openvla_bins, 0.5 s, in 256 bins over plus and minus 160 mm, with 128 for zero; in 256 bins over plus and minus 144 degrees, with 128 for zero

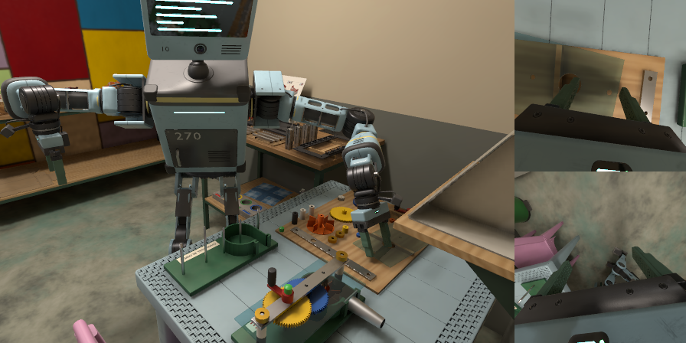R -568 5 900, -2 92 39, -65 -31 69, 110. L 348 219 909, 24 97 1, -82 21 -54, 73. Base. Camera 1308, 2 -92 -40

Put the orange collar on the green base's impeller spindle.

128 128 128 128 128 128 255 133 114 130 129 128 128 170 128 128 128
